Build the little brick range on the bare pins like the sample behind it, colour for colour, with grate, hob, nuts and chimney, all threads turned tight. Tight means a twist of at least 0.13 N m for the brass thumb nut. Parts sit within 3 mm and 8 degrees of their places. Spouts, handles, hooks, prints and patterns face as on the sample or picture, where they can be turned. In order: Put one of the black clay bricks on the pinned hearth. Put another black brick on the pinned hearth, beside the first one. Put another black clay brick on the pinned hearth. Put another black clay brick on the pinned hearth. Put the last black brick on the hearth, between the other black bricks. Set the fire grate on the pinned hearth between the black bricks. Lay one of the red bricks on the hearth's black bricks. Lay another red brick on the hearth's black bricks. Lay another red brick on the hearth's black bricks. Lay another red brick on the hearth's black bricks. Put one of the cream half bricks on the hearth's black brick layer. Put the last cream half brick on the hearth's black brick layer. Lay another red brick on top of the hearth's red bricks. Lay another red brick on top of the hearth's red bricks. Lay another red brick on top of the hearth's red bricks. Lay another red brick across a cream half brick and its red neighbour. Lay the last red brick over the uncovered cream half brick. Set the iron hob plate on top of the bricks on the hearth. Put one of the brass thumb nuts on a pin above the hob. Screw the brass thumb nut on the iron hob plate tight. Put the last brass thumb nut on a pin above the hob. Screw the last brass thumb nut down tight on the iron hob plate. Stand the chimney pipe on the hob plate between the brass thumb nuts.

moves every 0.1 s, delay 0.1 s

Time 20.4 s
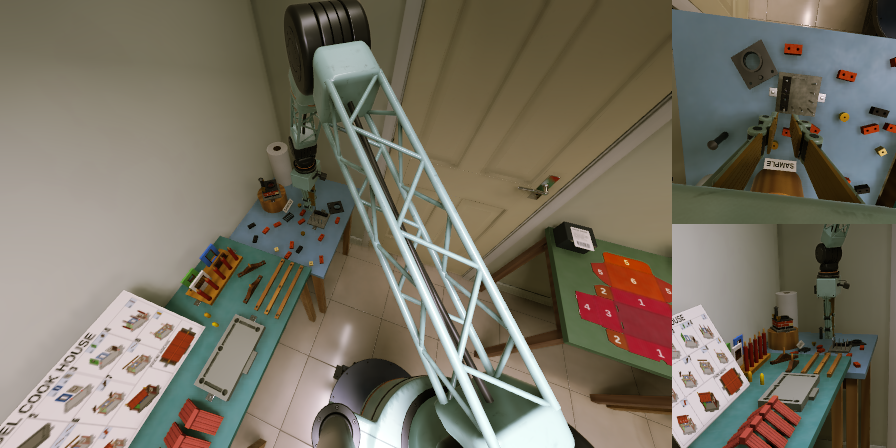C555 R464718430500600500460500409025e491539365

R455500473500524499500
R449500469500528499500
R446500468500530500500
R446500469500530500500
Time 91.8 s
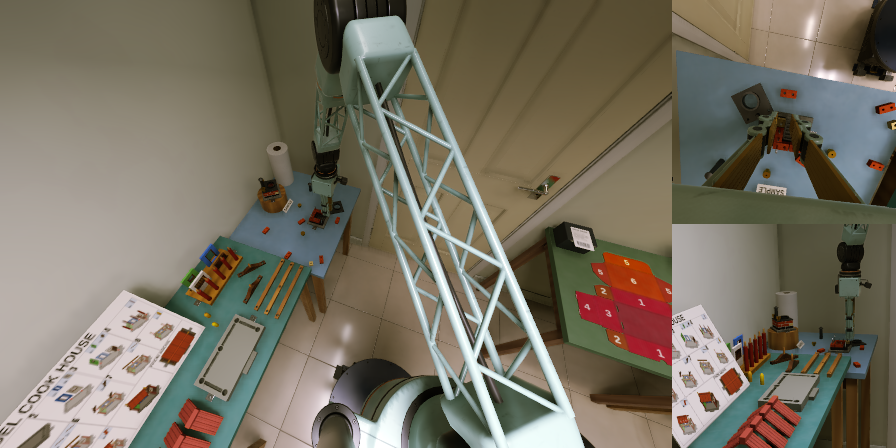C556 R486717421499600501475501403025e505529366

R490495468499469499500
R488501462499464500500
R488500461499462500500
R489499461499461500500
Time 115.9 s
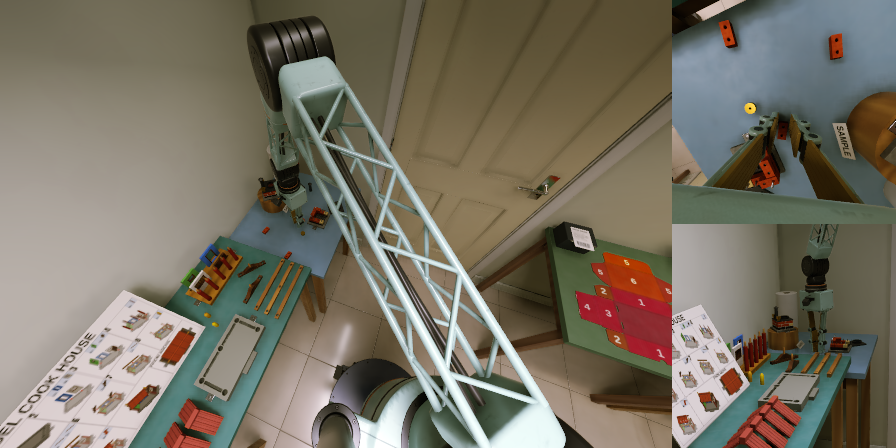C555 R451730414501600499435501576017e479544361

hold
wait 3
R500499500
R501491500500497500500
R503480501500494500500
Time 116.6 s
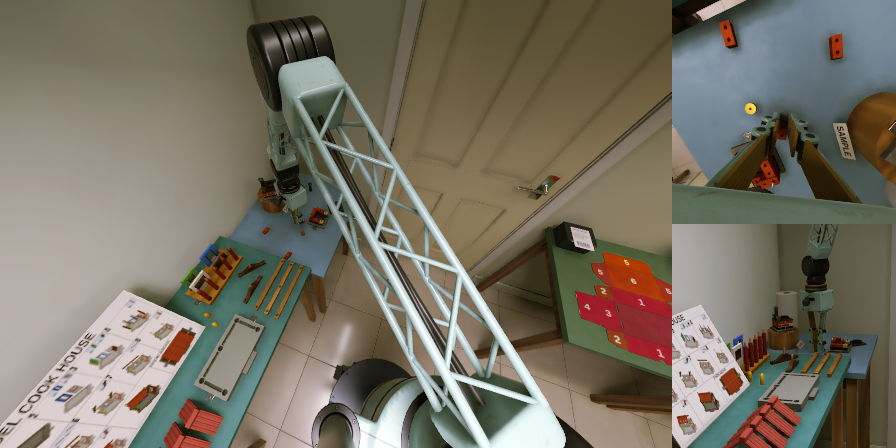C556 R451730413501600499435501576016e479543361

R506464501500485500500
R509456501500475500500
R513462500499467500500
R515476501499462500500
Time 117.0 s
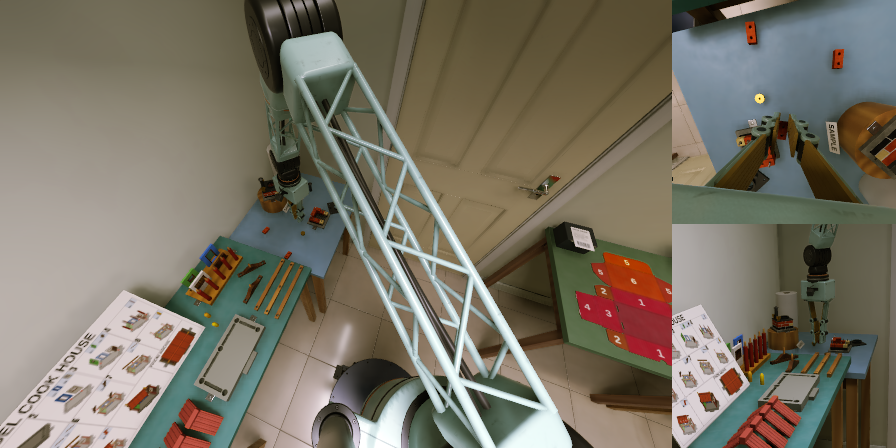C555 R454715414500600501417499555016e484529357

R516492501498460499500
R516497501499459499500
R516500501500459499500
R516500501500459500500
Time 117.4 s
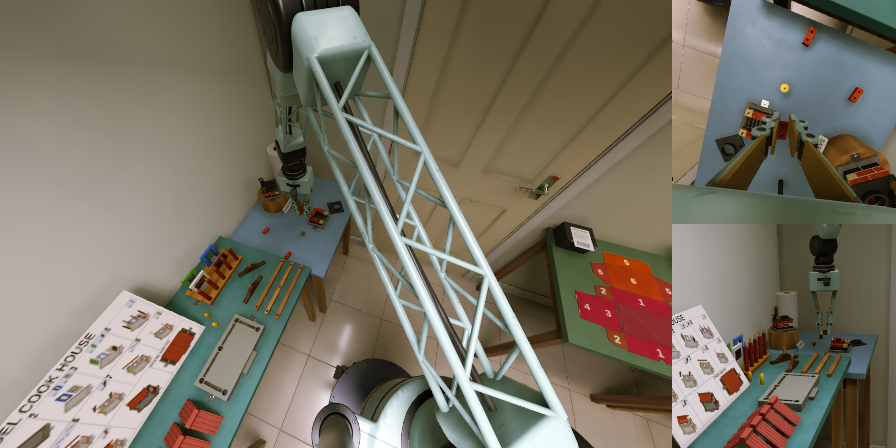C556 R460711414500600500400500501016e488526358

R516500500500460500500
R516500501500460499500
R515500501500460499500
R515499501500460499500
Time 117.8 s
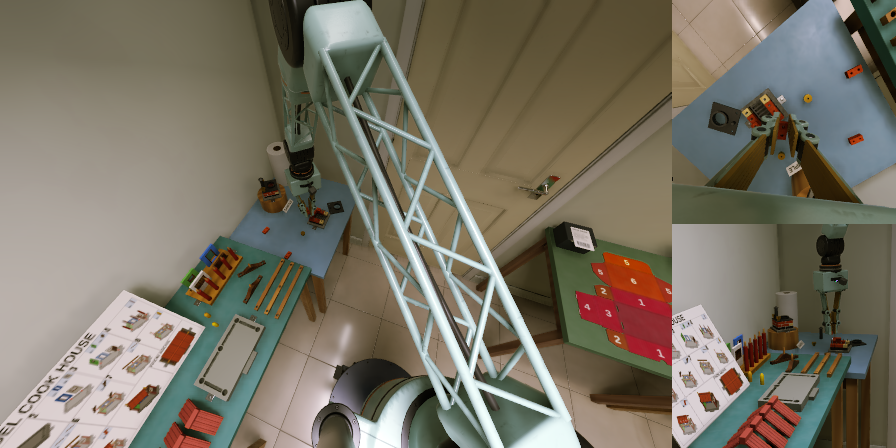C556 R467711414500600500416500445016e492525359

R515500501499461500500
R514501501499465500500
R510505500500474500500
R506508500500484499500
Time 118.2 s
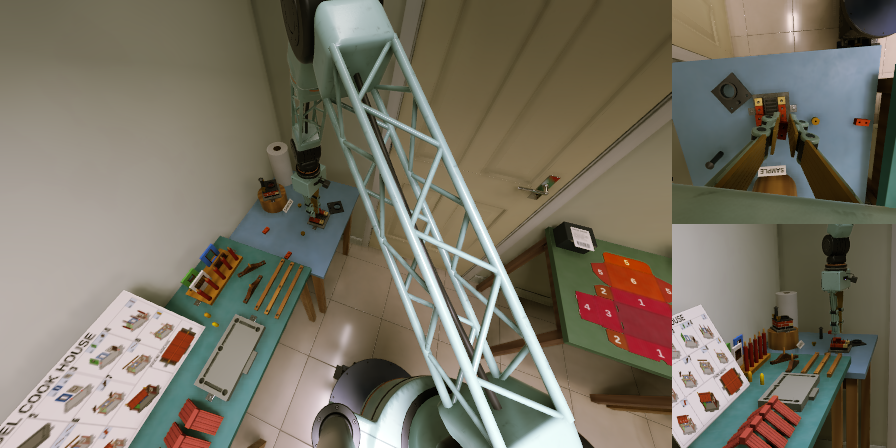C556 R473711415500600499455499410016e496525360

R503507500500492499500
R501505500
hold
R500501500501500500500
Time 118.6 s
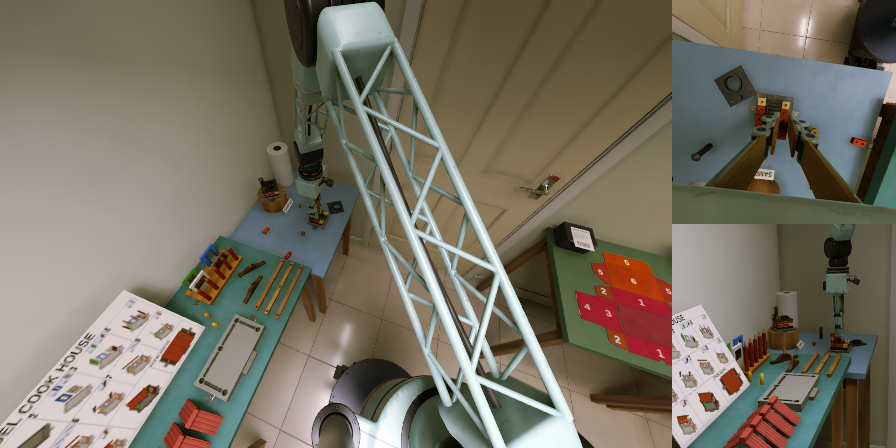C555 R474714415501600499465500406016e495527361

R500500500
hold
hold
R499501500
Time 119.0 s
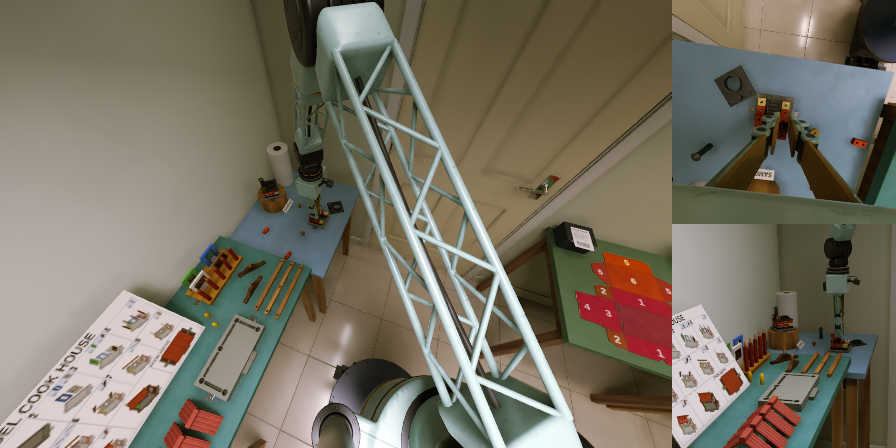C556 R474714415501600500465500406016e495527361

R499503500
R499506500500499501500
R500508500
R500513499
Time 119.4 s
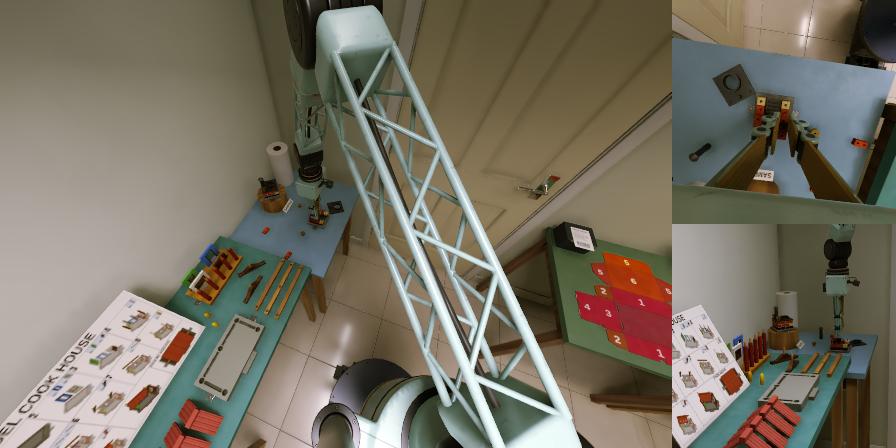C556 R474716415500600500466500406016e495528362

R500517499
R500516500
R500509500
R500504500
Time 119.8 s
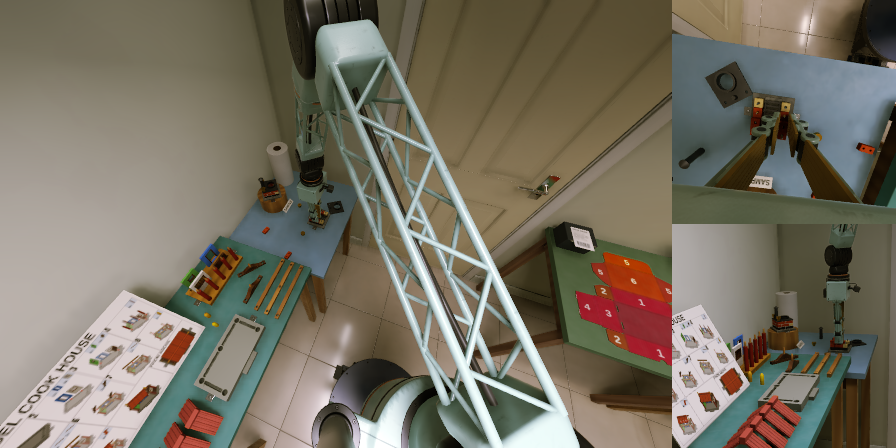C556 R474722415500600500466500406016e495533364

hold
hold
R500501500500500500510
R500501500500500500509
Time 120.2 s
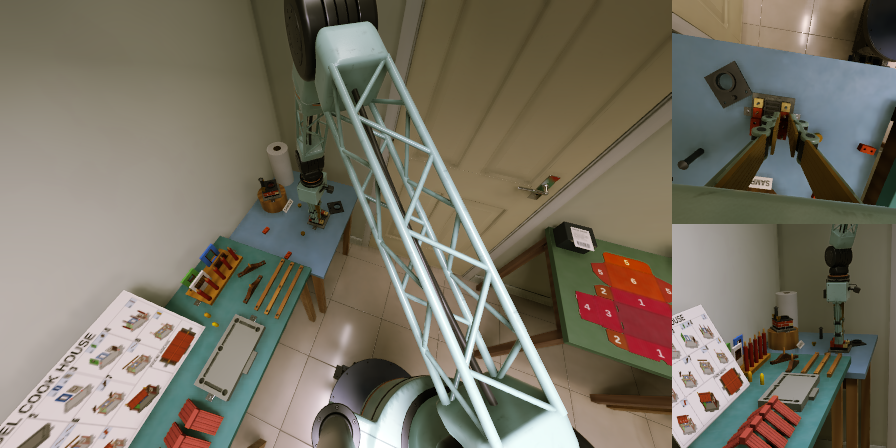C555 R474722415500600500466500406017e495533364

hold
hold
hold
R500499500
R500496500
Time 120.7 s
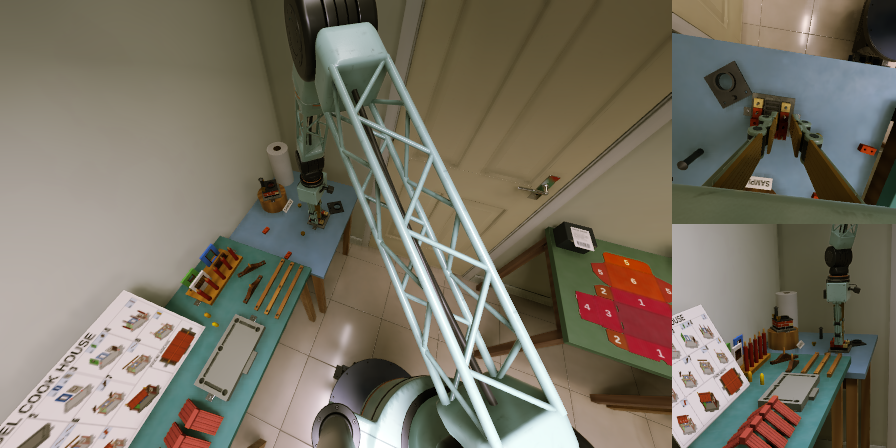C556 R474722415500600500466500406026e495533364

R499488499
R498481497500498500500
R493478490499491499500
R487481482499483499500
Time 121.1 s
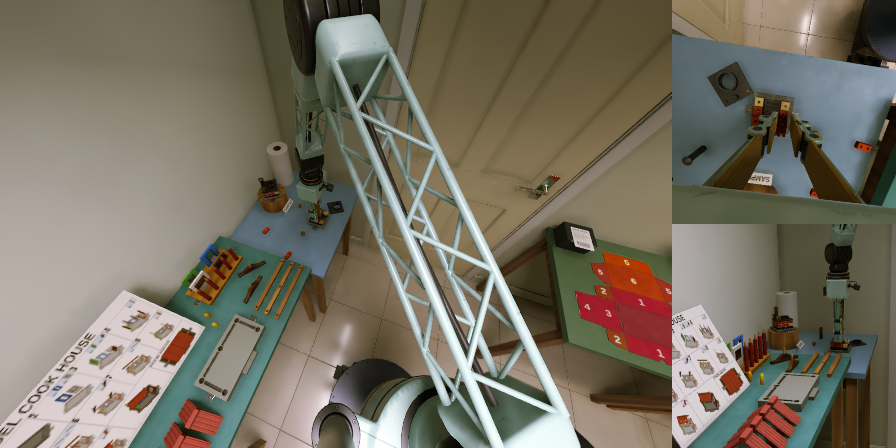C555 R473716414500600500468500405025e494527361

R479489470499473500500
R474496461500464500500
R470499456500459500500
R468500454499458500500
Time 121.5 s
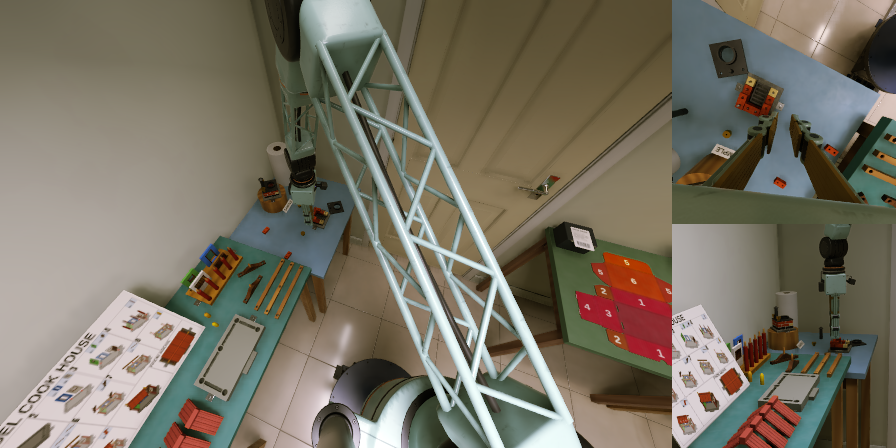C556 R464712401500600501510501401025e485521353

R469501455499459500500
R469504456499459500500
R471514457498461500500
R474523460498464500500
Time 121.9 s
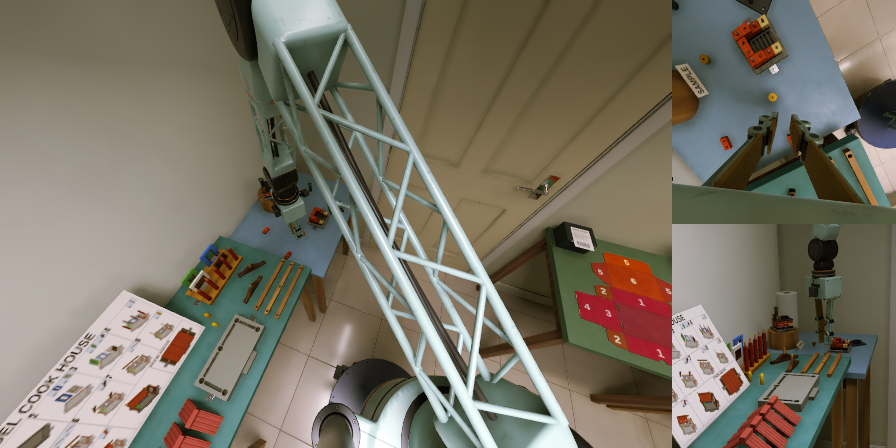C555 R451713382500600501565501424025e472519345

R480525471498473500500
R488519481499483501500
R495511492499493501500
R499506498499498501500
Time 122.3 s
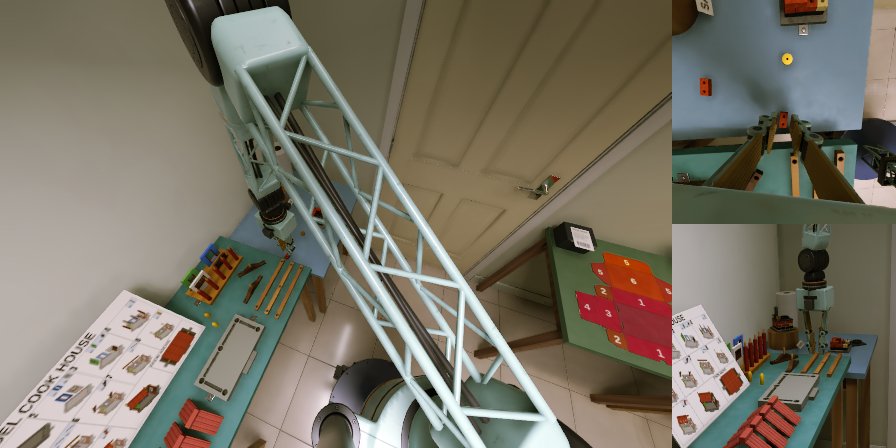C555 R444722371501600500587499451025e464525343

hold
hold
R500505500
R499510500
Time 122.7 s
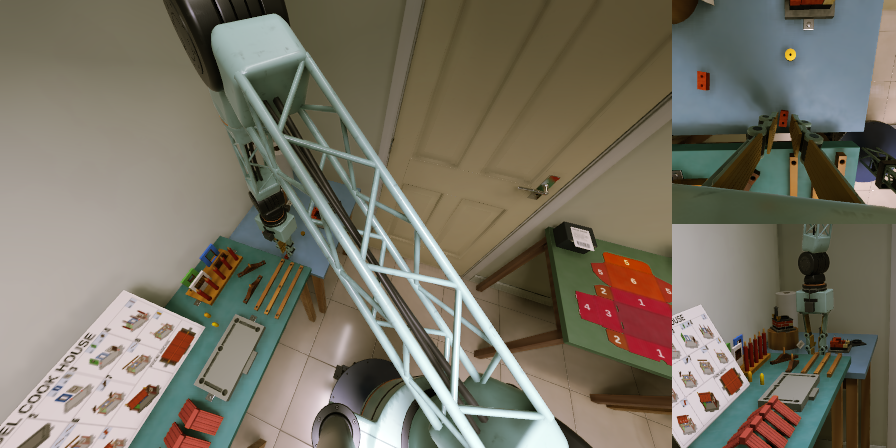C556 R444723371500600500587500451025e464526343

R499514500
R500514500
R500511500
R500507500500500500484
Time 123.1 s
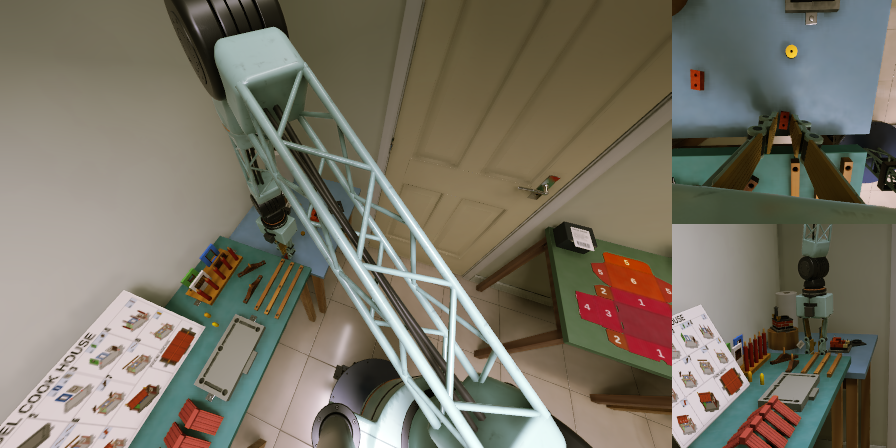C555 R444729371501600499587499451025e463531345

hold
hold
hold
hold
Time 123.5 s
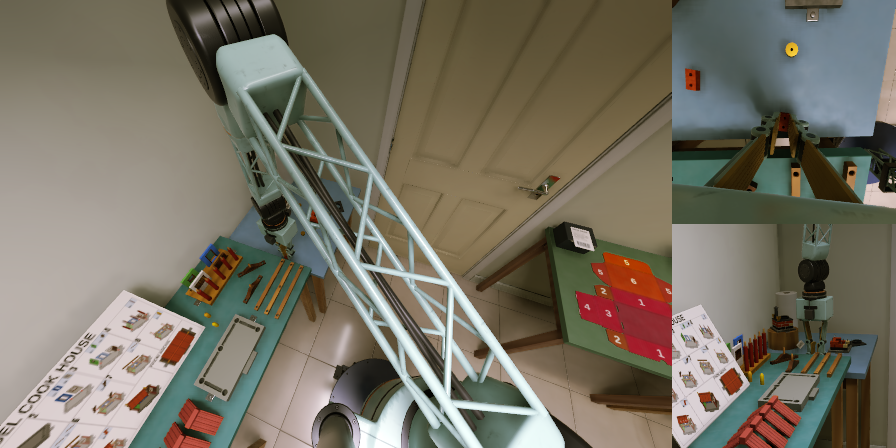C556 R444730371501600499587499451017e463532345

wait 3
R500498501
R502490503500502500500
R505479507500505500500
R513464518500513500500
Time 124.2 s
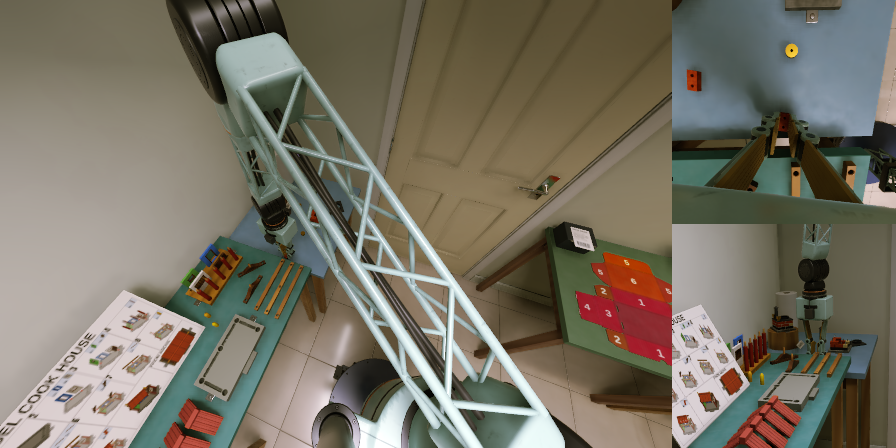C556 R444727371500600500586499449017e465528344

R522456530500522500500
R531463542499531500500
R536478550499537500500
R538492555500539499500
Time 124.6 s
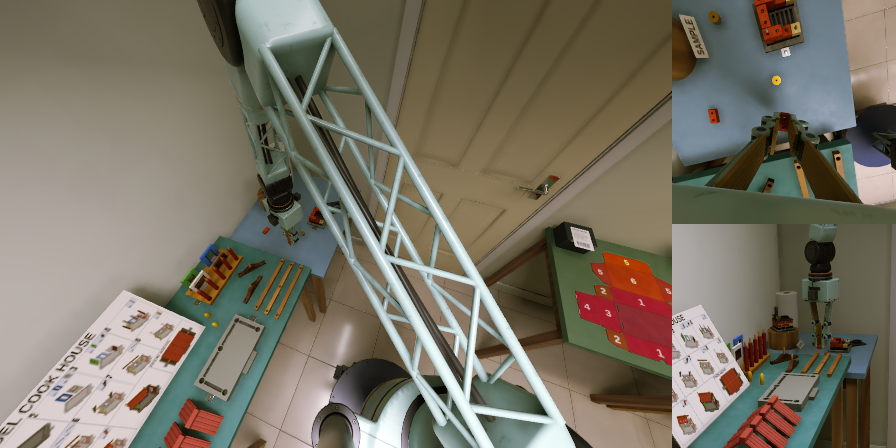C555 R454712385499600500564500423017e479518349

R539498555501539499500
R539500554502539499500
R539502554502539499500
R537505551502537499500
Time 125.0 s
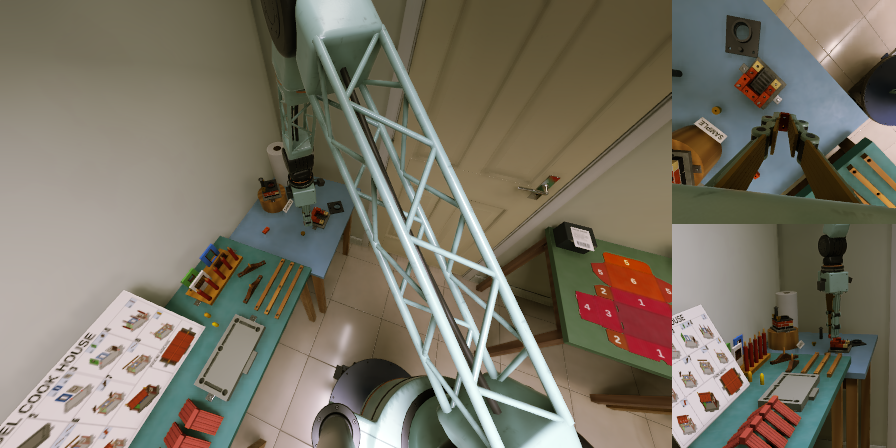C556 R469711407499600498512499401017e494523359

R534510547502534499500
R525515535502526499500
R516516522502517499500
R508513511
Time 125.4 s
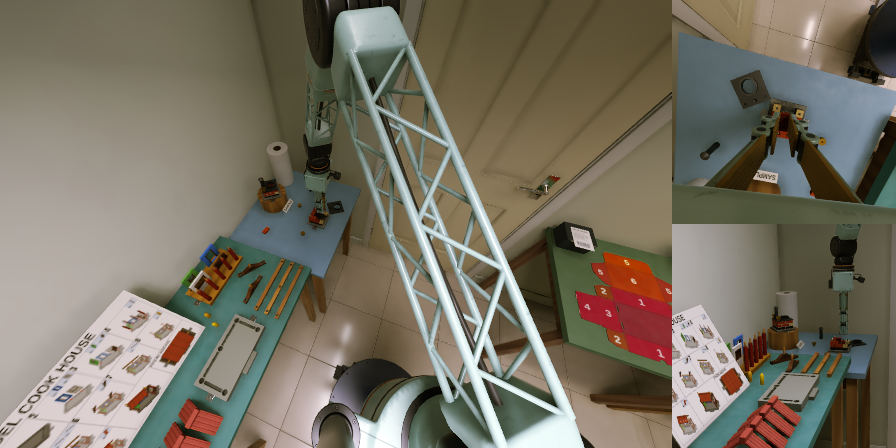C556 R482715424499600498469498405017e503531366

R502506504502502499500
R499502500
hold
hold
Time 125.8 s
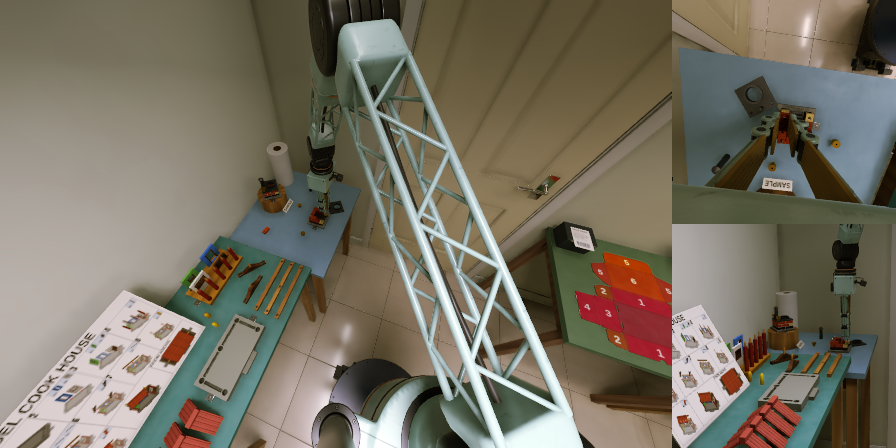C556 R483717426500600500465500406017e503533367

hold
R500505499
R500509499
R500512500
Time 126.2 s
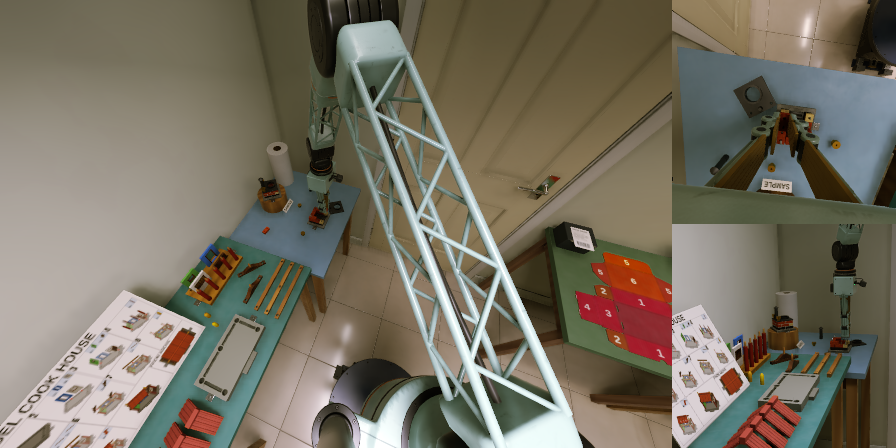C555 R483719426500600500465500406017e503534367

R500510500
R500507500
hold
hold
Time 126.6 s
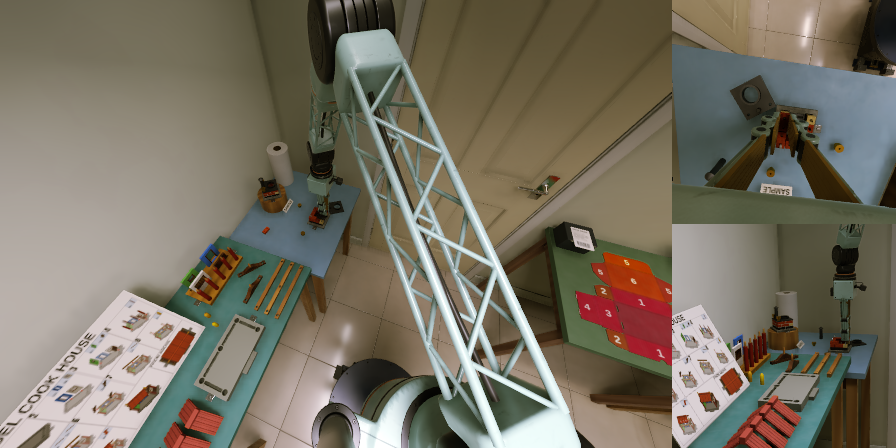C555 R483722426500600500465500406017e502536368

R500501500500500500510
R500501500500500500509
hold
hold
hold
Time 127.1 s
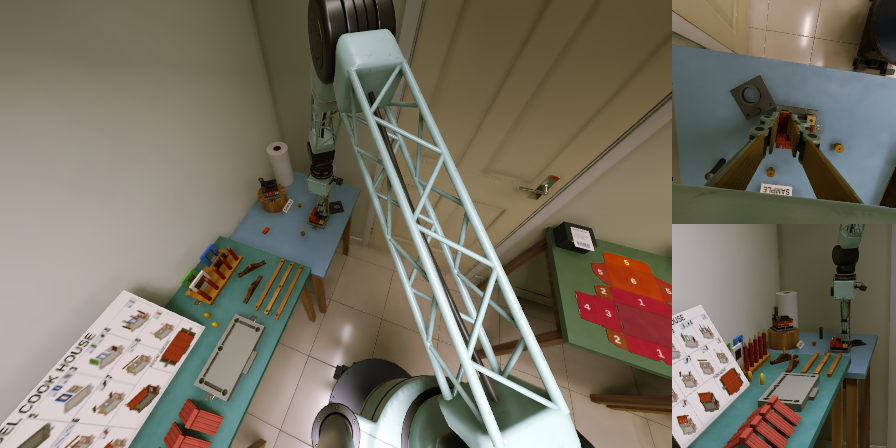C556 R483722426500600500465500406026e503536368

R500498500
R500496500
R500489500
R497482499500498500500
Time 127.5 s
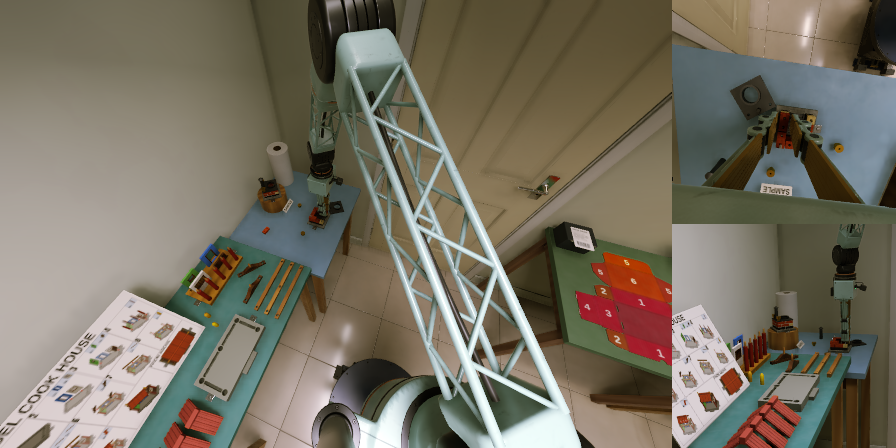C555 R483721426500600500465500406026e503535368

R488476497500493500500
R476477493500487499500
R461486488499478499500
R449495484499471499500
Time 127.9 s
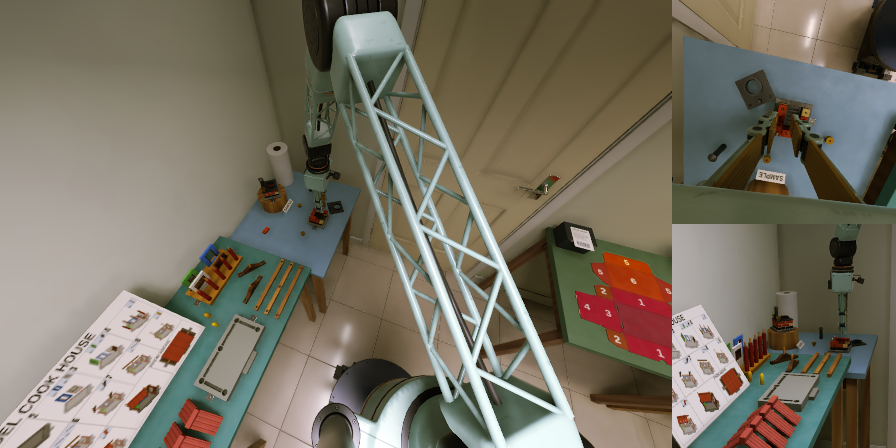C556 R476712424500600500478500402026e497528363

R441501482499467500500
R439501481500467500500
R440500481500467501500
R440500481500466501500
